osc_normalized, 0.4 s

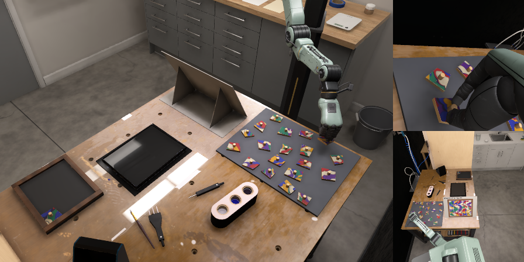R -295 681 78, 0 0 -100, -33 94 0, 0, tips 19 42 149, 22 70 150, 8 53 86, -13 49 77. Base. Camera -117 1772 1027, 25 -67 -69, -94 -35 0

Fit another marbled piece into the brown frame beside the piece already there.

[0.454, -0.087, 0.132, 0.006, 0.002, -0.153, 1.00, 0.000, 0.000, 0.000, 0.000, 0.000, 0.000, 0.000, 0.000, 0.000, 0.000, 0.000, 0.000, 0.000, 0.000, 0.000]
